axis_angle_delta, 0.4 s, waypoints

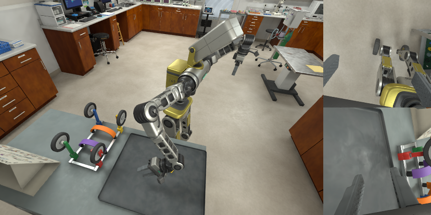R 46 -606 104, -71 -42 -56, -55 -16 82, 40. L 267 240 388, 0 0 -100, 0 -100 0, 110. Base. Camera 275 -874 883, -34 66 -67, 86 50 5

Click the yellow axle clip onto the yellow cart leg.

right position: 5.5 5.3 -2.3; rotation: 0.91 0.05 0.40 34.8
left position: 0.0 0.0 0.0
base: 0.0 0.0 0.0
